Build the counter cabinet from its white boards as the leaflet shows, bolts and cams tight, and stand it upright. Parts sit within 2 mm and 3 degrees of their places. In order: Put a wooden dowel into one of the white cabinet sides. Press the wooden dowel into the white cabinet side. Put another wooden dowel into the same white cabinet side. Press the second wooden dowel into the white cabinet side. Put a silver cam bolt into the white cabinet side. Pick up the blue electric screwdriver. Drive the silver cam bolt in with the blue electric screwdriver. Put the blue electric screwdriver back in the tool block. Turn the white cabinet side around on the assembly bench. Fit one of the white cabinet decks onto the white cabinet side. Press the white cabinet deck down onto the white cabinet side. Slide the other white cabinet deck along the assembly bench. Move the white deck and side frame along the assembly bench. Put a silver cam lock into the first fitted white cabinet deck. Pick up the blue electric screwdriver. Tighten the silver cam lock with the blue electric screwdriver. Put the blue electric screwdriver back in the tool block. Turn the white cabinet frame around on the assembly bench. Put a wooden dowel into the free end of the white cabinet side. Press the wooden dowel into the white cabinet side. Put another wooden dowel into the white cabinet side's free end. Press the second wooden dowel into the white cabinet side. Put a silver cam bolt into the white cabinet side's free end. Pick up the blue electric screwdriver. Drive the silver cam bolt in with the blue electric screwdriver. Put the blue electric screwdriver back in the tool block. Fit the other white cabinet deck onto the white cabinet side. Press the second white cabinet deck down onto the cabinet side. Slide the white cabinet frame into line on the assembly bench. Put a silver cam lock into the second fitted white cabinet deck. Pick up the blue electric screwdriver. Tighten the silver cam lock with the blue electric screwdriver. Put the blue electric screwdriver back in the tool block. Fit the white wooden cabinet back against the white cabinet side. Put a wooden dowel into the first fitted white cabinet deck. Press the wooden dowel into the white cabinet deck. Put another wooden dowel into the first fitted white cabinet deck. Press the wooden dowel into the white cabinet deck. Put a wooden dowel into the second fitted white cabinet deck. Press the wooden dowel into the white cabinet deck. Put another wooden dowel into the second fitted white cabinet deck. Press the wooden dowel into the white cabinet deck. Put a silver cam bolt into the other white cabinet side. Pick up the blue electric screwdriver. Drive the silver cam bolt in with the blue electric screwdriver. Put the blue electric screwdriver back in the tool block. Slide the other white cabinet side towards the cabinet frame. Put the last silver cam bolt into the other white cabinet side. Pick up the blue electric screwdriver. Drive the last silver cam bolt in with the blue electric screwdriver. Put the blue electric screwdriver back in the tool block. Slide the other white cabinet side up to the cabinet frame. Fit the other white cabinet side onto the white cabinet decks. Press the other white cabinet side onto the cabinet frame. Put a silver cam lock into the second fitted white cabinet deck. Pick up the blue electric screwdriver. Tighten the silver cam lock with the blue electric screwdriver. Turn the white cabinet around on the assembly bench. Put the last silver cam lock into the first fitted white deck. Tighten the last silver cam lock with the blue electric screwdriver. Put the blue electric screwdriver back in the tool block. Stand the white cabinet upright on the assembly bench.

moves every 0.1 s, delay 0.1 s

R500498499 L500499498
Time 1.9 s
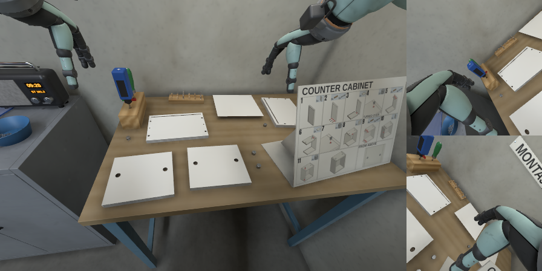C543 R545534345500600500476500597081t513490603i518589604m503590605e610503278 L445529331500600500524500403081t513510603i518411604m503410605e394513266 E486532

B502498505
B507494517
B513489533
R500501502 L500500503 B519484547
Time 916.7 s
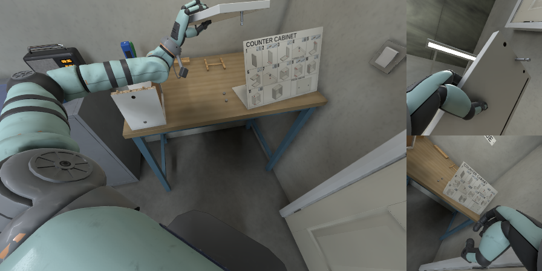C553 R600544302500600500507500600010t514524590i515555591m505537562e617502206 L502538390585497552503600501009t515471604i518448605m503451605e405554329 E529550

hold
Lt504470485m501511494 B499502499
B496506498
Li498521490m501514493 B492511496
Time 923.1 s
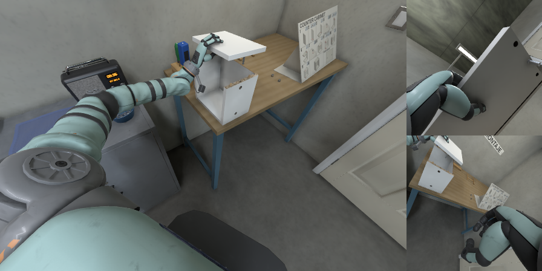C553 R599544301500600500507500600010t514524590i515555591m505537562e617502206 L514565408584496554503600503010t513472604i518449605m503450605e427572338 E529550

hold
L500508498504499499500
L500519497507497498500
L501526496508497498500e518516499
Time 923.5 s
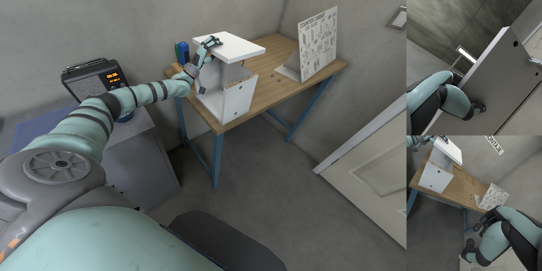C553 R600544301500600500507500600010t514524590i515555591m505537562e617502206 L514569408583492555504600508010t513472604i518449605m503450605e430576337 E529550

L501526497507498499500
L501516498504499499500
L500504498
hold
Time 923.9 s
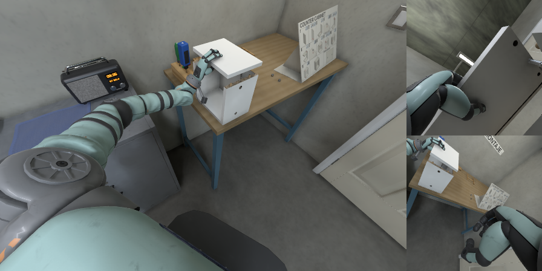C553 R599544301500600500507500600010t514524590i515555591m505537562e616502206 L514577408582487556506599514010t513472604i518450605m503450605e434580337 E529550

hold
hold
hold
hold
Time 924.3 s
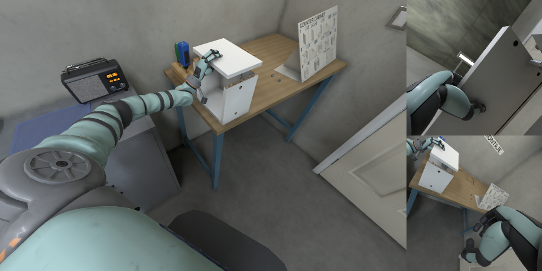C553 R599544301500600500507500600010t514524590i515555591m505537562e617502206 L514577408582488556505599514010t513472604i518450605m503450605e434580337 E529550

hold
hold
hold
hold
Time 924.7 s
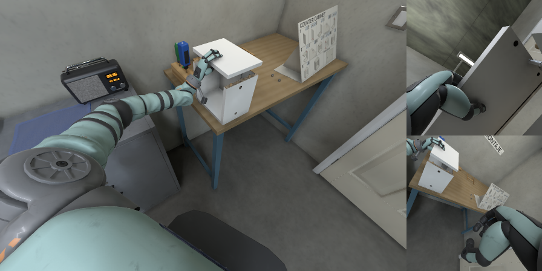C553 R599544301500600500507500600010t514524590i515555591m505537562e616502206 L514577408582488556505599514010t513472604i518450605m503450605e434580337 E529550

L499500498
L498502498500499499500
L498503498500498499500
L499502498
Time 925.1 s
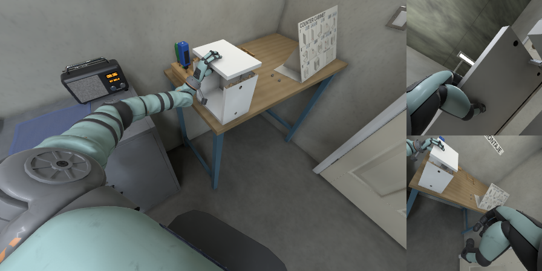C553 R599544301500600500507500600010t514524590i515555591m505537562e616502206 L513579408581487557506599514010t513472604i518450605m503450605e434581336 E529550

L499500498
L499498498500500499500
hold
hold
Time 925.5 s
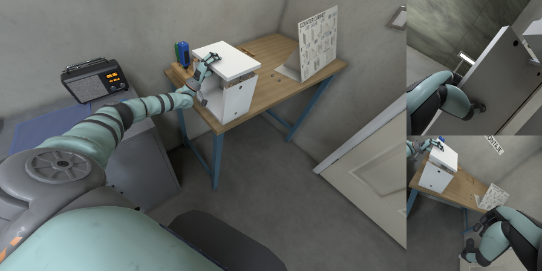C553 R599544301500600500507500600010t514524590i515555591m505537562e616502206 L513579408581487557506599513010t513472604i518450605m503450605e435581336 E529550

hold
hold
Lt503469485i498522489
hold
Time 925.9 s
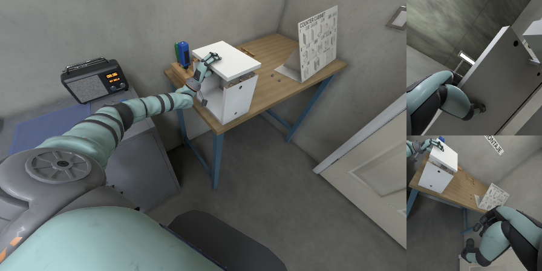C553 R599544301500600500507500600010t514524590i515555591m505537562e616502206 L513579408581487557506599513010t513472604i518450605m503450605e435581336 E529550

hold
hold
hold
hold
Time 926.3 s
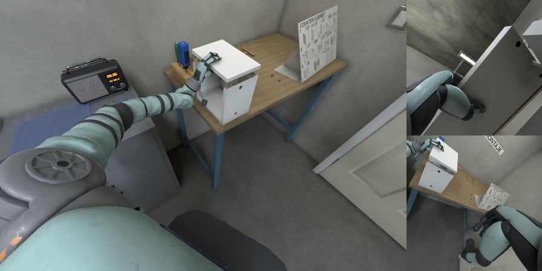C553 R599544301500600500507500600010t514524590i515555591m505537562e616502206 L513579408581487557506599513010t512472604i518450605m503450605e435581336 E529550

hold
L500498499
L500499499500500499500
L500501499
L500502499
L500503498
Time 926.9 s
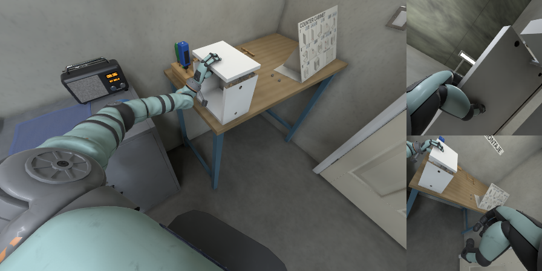C553 R599544301500600500507500600010t514524590i515555591m505537562e616502206 L513581408581487557507599513010t512472604i518450605m503450605e436582336 E529550

L500503498
L499504498
L499504499t505469484m501511494
L500505499
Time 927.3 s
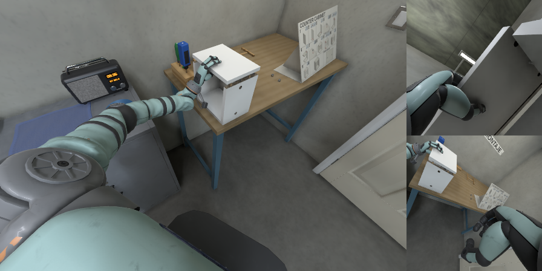C553 R599544301500600500507500600010t514524590i515555591m505537562e616502206 L513584408581487557507599513010t512472604i518450605m503450605e437583336 E529550

L500504498
L500503498
L500502499
L500501498
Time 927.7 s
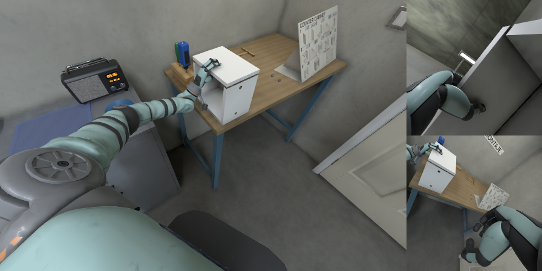C553 R600544301500600500507500600010t514524590i515555591m505537562e617502206 L513586408581486557507599513010t513471604i518449605m503449605e439584335 E529550

hold
hold
hold
L499501498500500501500t503477490i498518492m501509496
Lt501492498i499506498m500503499
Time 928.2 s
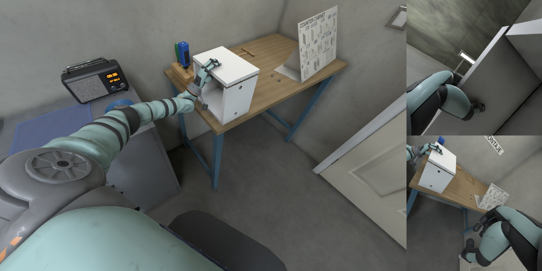C553 R600544302500600500507500600010t514524590i515555591m505537562e617502207 L513586408581486557507599513010t512471604i518449605m503449605e439584336 E529550

Lt500501500i501500500m500499500
L499500499t501502500i502499500
Lt501502500i501499500m500499500
Lt500503500i500499500m500499500
